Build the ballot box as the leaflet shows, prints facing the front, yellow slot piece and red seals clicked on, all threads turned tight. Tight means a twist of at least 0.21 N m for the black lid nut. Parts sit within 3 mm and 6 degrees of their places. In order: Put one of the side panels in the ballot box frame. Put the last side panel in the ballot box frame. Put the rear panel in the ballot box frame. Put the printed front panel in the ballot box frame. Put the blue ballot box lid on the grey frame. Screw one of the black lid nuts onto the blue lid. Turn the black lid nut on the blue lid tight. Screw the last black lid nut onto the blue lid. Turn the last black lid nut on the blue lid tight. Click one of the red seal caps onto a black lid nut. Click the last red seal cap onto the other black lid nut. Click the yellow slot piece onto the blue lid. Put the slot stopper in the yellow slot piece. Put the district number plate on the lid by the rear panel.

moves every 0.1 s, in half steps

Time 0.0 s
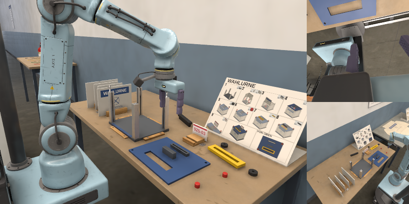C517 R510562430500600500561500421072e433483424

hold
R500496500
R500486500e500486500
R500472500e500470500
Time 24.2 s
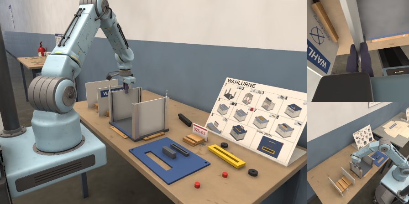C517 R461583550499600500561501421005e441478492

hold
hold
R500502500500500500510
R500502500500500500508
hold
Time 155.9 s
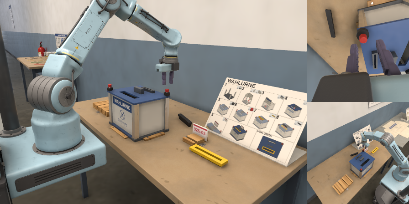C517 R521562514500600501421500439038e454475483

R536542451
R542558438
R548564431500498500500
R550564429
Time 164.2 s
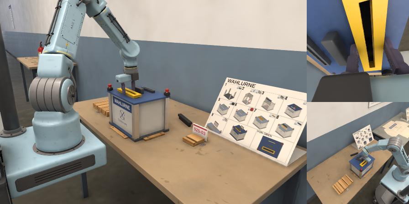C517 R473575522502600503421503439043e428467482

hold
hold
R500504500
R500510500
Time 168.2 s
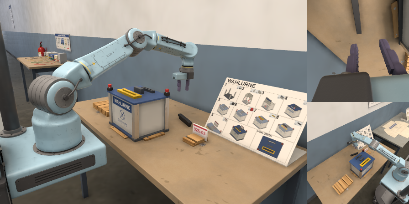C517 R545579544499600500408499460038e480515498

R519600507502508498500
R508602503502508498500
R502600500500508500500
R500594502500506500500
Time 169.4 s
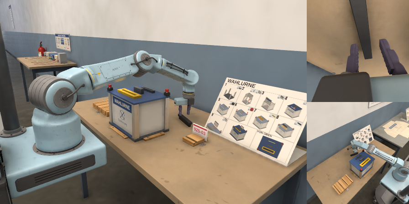C517 R548613545499600501405499469038e485535500

R498526502498498498500
R496528501
R496526499
R498520498
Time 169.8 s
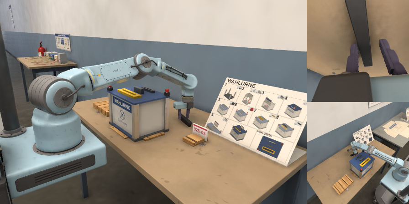C517 R547619545500600500405500468038e485539501

hold
hold
R500500500500500500462
hold
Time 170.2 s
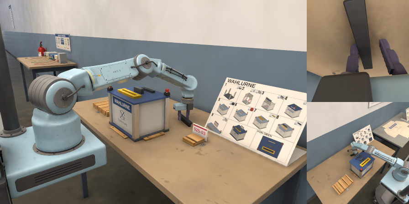C517 R547620545500600500405500468038e485539501

hold
hold
hold
hold
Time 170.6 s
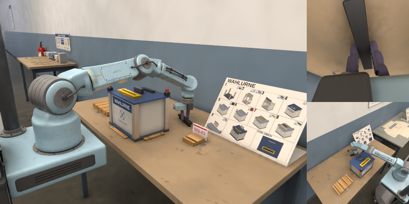C517 R547620545500600500405500468021e485539501

hold
hold
R500484500
R500464500500498500500
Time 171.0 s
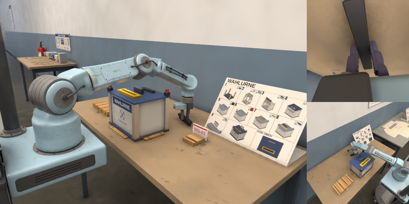C517 R547619545500600500405500468021e485538501

R498436500500496500500
R498414500500496500500
R500398500500494500500
R500396500500494502500
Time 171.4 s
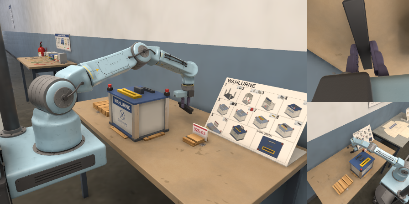C517 R547598545500600501407500464021e483527500

R500396500500494502500
R498396498498494500500
R494396497498492500500
R485400495500492500500
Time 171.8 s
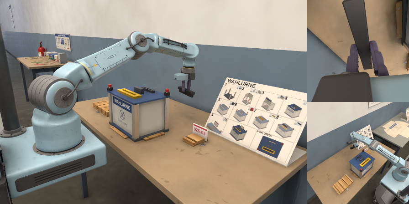C517 R546575545500600500409500458021e481515497

R465410488500492500500e456426495
R444422483500492500500
R423444477500492500500
R411466472500492502500
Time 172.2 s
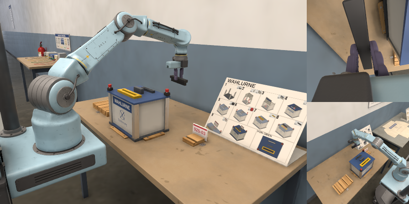C517 R532561540500600501412500453021e468496495

R406484469498494502500
R404496468498494500500
R400502470500494500500
R398502467500494502500
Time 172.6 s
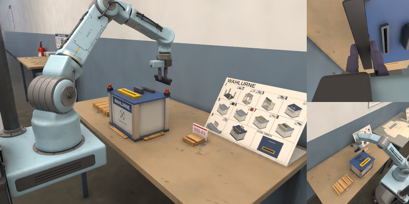C517 R511559533500600501414500449021e450480491

R400502468498492502500
R400502468498492500500
R402500470500494500500
R402500470500494502500
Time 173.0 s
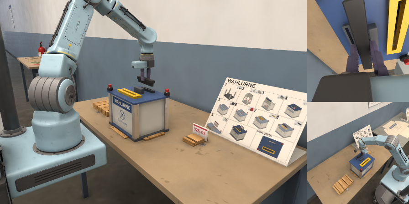C517 R489560526500600501417500444021e436468483

R403502470500494502500
R411504472500494500500
R434514479498496500500
R461526488498496502500
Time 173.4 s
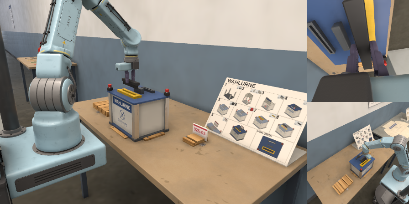C517 R472562520500600500419500441021e426462475

R485534495
R496534497500498500500
R500520500
R500508500
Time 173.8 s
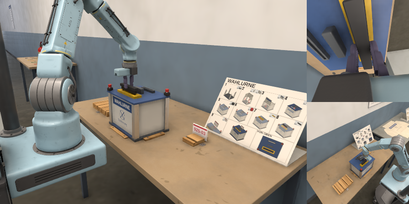C517 R471568520500600500420500440021e426463477

R500500500
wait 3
R500502500
R500506500
R500510500
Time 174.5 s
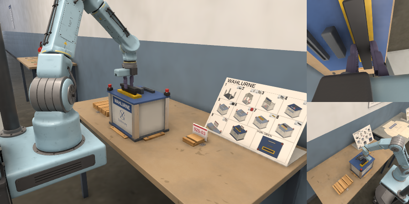C517 R471568520500600500420500440021e426464478

R500512500
R500508500
hold
hold
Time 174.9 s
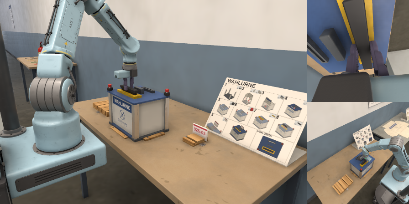C517 R471570520500600500420500440021e427464479

R500506500
R500512500
R500514500
R500512500
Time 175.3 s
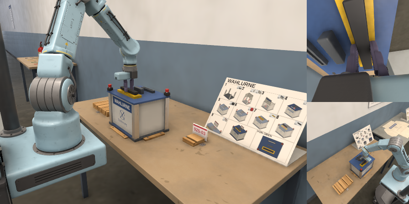C517 R471572520500600500420500440021e427465480

hold
hold
R500502500500500500510
R500502500500500500509
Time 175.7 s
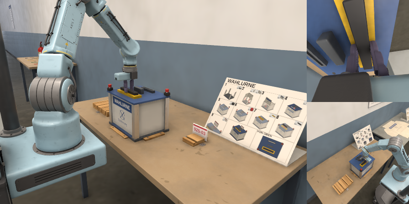C517 R471573520500600500420500440023e427465480

hold
hold
hold
hold
R502484502
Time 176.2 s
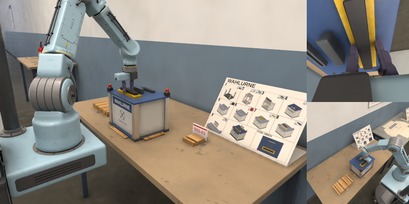C517 R471573520500600500420499440030e427466480

R504466503
R506452501
R512448498500500500492
R534464489
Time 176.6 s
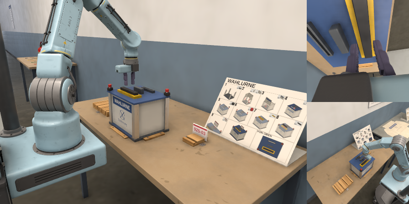C517 R474562520500600500420500439023e426462475

R558486481
R581500475
R594504470
R600506467
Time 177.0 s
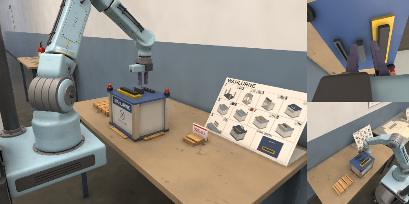C517 R492562514499600500420500440022e435464476

R600506469e558524515
R600506467e561526514
R600506467e565526508
R600506467e568528505
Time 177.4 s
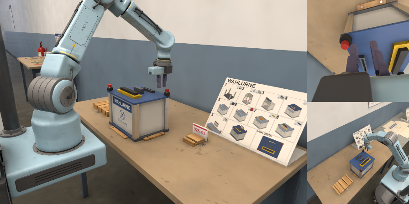C517 R512563508499600500420499440022e449469479

R600506467e570532503
R600506467e571534499
R600508467e573538498
R598514469e574544496
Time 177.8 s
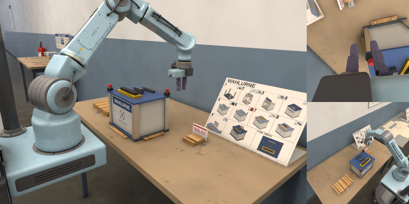C517 R537565500499600500420499440022e465477479

R596524469e576550494
R588546472e574558496
R573568477e569562499
R549586486e556560505
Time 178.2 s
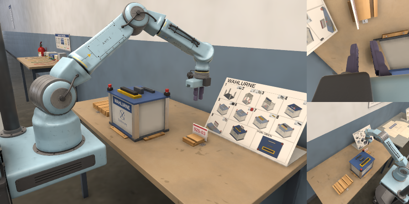C517 R555577495499600500420499440022e481489478

R530598493e543558511
R512602498e532556513
R504596501e524550512
R498572500e518538511
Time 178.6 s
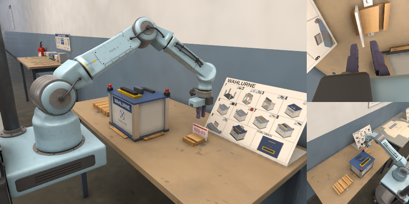C517 R558598494499600500420500440022e490502480

R498548500502498500500e511524506
R498522500
R500506500500500500500
hold
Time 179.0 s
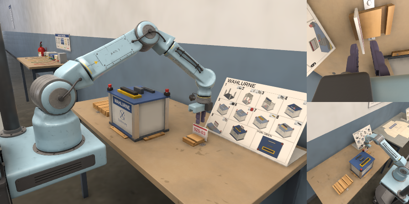C517 R557602494499600501421500439022e491505481

hold
R500512500
R500524500
R498532500
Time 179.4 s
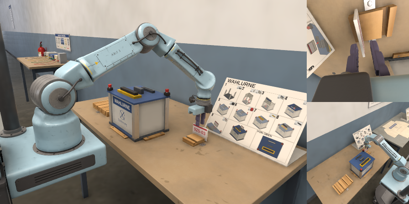C517 R557605494499600501421500439022e492507482

R498534500
R498532500
R498526500
R498514498
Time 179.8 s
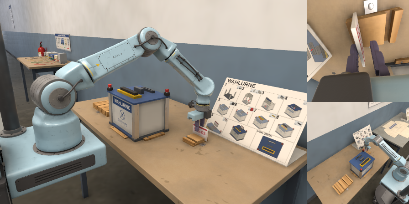C517 R557612494499600501421500439022e494511482

hold
hold
R500498500500500500478
hold
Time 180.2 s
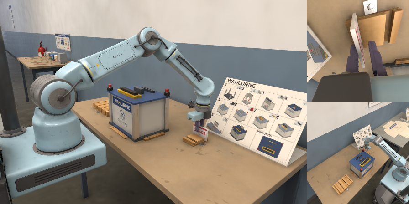C517 R557612494499600501421500439014e494511482

hold
hold
hold
hold
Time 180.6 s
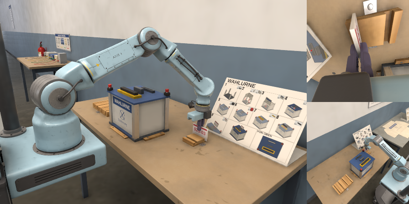C517 R557612494499600501421500439005e494511482

hold
hold
R502484500
R500464502
R500440502
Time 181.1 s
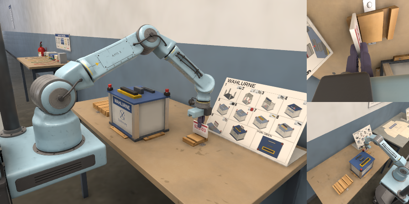C517 R557607494499600501421500439005e493509482

R500422500
R500406500
R498394500
R498390500
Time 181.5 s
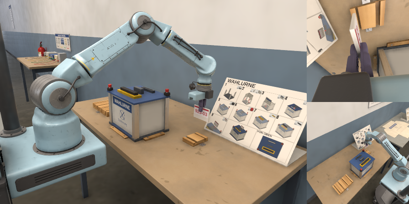C517 R557588494499600501421500439005e487497479

R498390500
R491394507
R477398517
R454414531
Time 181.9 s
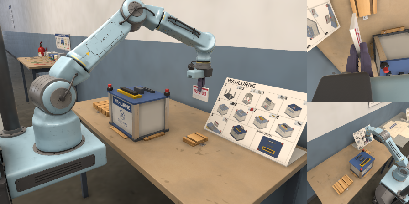C517 R553562496499600501421500439005e480486476

R436432542498502500500
R423458552
R414480559500500500500
R411492561
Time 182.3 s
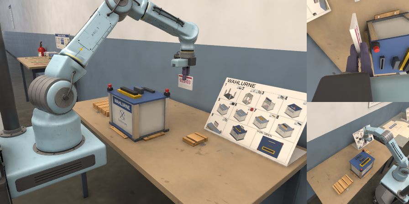C517 R535554508500600500420500439005e466477478

R409496562
R409500562
R409500562
R409498562
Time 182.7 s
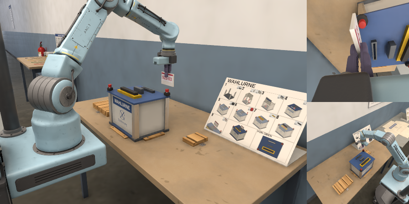C517 R515553522500600500420500440005e452472482

R409500562
R411500561
R418502556
R439512541
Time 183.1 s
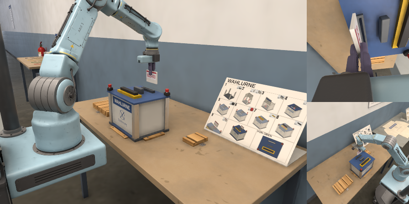C517 R496554534500600500420500439005e440471485

R461526526
R484534512
R495534503e497514518
R500522500
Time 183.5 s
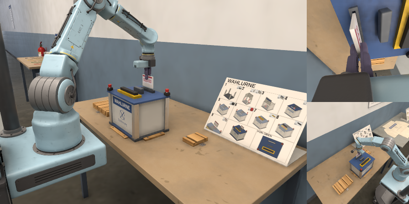C517 R492561536499600500420499440005e437473488

hold
hold
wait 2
R502502500
R504506499
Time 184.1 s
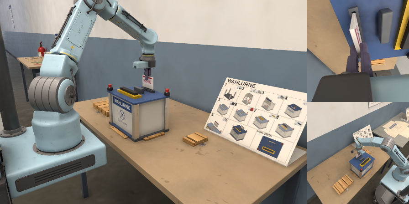C517 R493561536499600500420500440005e437474489

R502510500
R500512500
R500508500
hold
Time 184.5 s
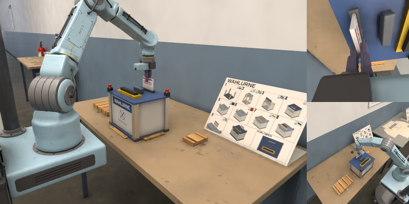C517 R493563536499600500420500439005e438474490

hold
R500506500500500500500
R500512500
R500512500
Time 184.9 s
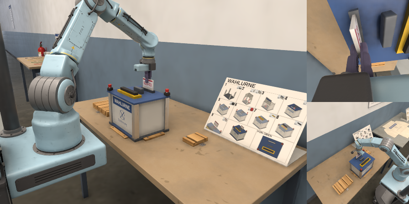C517 R493565536499600500420499439005e438475490

R500510500
hold
hold
R500502500500500500510
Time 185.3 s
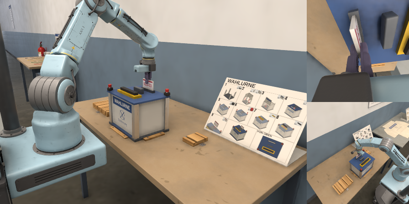C517 R493566536499600500420499439005e438475490

R500502500500500500508
hold
hold
hold
hold
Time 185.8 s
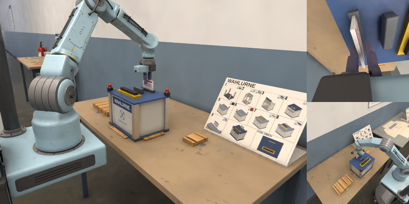C517 R493566536499600500420499439014e438475490

R502490502
R504476503500500500526
R504456503
R502438500
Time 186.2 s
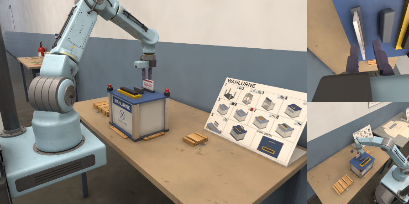C517 R494559537499600500420499439033e438474489

R500428500
R500430500
R500450500
R500470500
